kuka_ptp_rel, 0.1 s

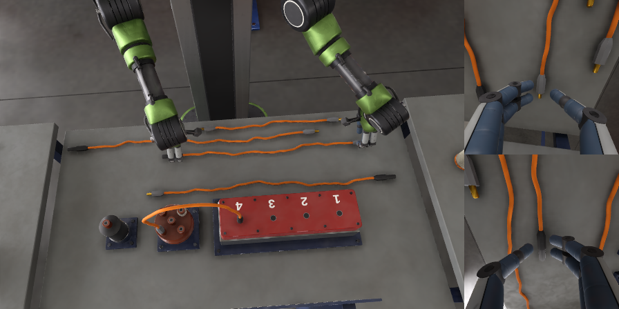R joints -19 -8 81 6 -109 18, 306 -148 44, 6 -9 -99, 100 5 6, 25, tips 0 -22 145, 12 21 147, -12 21 147. L joints 37 -1 74 -24 -101 -33, 301 447 47, 5 8 -100, -100 -1 -5, 25, tips 0 22 145, 12 -21 146, -12 -20 146. Torso joints 844. Base. Camera 780 28 1040, -41 0 -91, 6 100 -3

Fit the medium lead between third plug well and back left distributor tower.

R: PTP_REL {A1 0.30, A2 0.60, A3 -1.64, A4 0.52, A5 0.91, A6 0.42}
R: GRIP(25.7)
L: PTP_REL {A1 -0.09, A2 0.52, A3 -1.68, A4 0.12, A5 1.01, A6 0.56}
L: GRIP(25.5)
